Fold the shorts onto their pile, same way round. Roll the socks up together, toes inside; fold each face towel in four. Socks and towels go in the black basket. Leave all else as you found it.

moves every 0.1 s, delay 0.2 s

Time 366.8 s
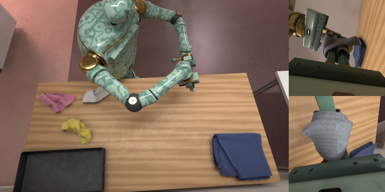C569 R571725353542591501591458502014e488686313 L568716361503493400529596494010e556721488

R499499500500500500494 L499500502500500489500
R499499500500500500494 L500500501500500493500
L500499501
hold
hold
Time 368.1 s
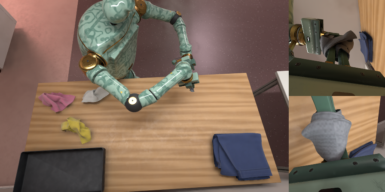C569 R571725352542591501591458502013e488686313 L568717361503493400553585495010e555722488

L500500507500500497500
L500500507500500496500
L499500508500500496500
L499499509500500496500
L499500509500500496500
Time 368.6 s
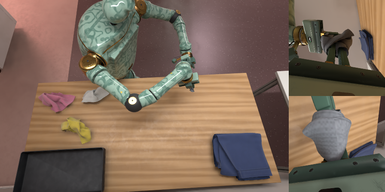C569 R571725352542591501591458502013e487686313 L568717364502494400558582496010e554722491

L499500509500500495500
L499500510500500495500
L499500510500499495500
L499500511500499496500
L499500511500500498500
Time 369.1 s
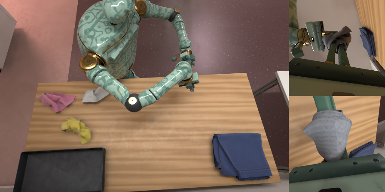C569 R571725352542591501591458502013e487686313 L568717370502494400564577497010e552723495

L499501512
L498500514
L499500515
L499500516
L499501516
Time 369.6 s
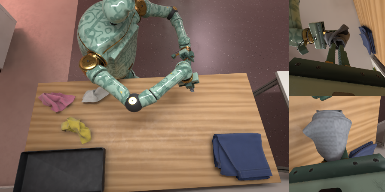C569 R571725352542591501591458502013e487686313 L567718376503494400566575497010e549724501

L499501516
L499500514
L499500512
hold
hold
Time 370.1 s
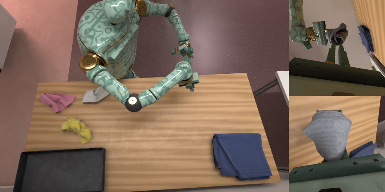C569 R571725352542591501591458502013e487686313 L567718384503494400566575497010e545724508

L499499500
hold
R498499499
R492500493500502499500
R485501484500504499500
R477502475500505499500
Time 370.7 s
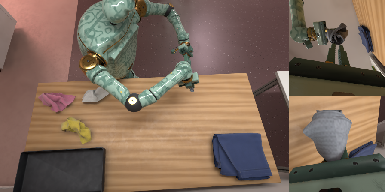C569 R571725352542591501591458502013e487686313 L567718385503494400566575497010e543725510

R471503470500506500500
R468503467500507500500
R467503467500507500500e466506476
R467503466500507500500
R467504466500508499500
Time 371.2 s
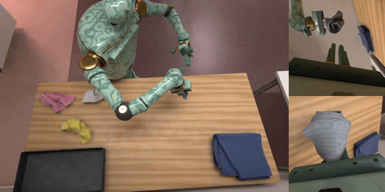C569 R559726339544590497590456494013e475687301 L567718385502494400566575497010e543725510

R467503467500508499500
R466503468500507500500
R466503468500507500500
R467504468500508499500
R466504468500508499500
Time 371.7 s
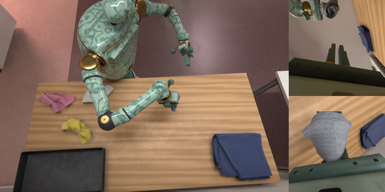C569 R542728321545589491587454483013e455689291 L567718385502494400566575497010e543725510

R466503469500507500500
R466503469500507500500
R466504469500508499500
R465504469500509499500
R465503469500510499500
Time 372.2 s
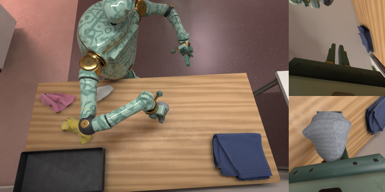C569 R524730304544588485584453472013e432690286 L567718385502494400566575497010e543725510

R464503469499511499500
R464503471499511499500
R464503471499511500500
R463503471499511499500
R463503471499512499500
